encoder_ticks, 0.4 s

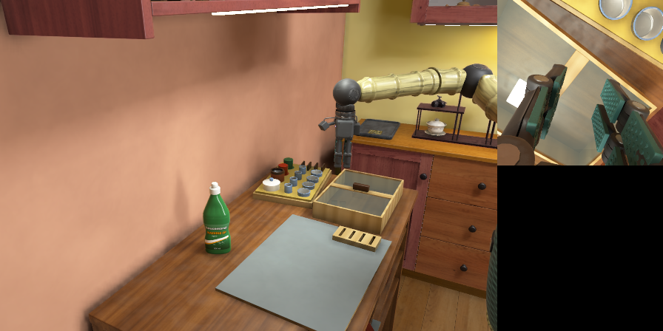R joints 116 58 71 113 105 88 29, 669 -285 901, -1 1 -100, 39 -92 -1, 40. Torso joints 464. Camera 224 939 1408, 52 -77 -38, -83 -55 -2
3373,2709,2859,3330,3240,3053,2378,40,464

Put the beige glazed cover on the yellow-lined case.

3405,2744,2845,3420,3249,3052,2616,40,464
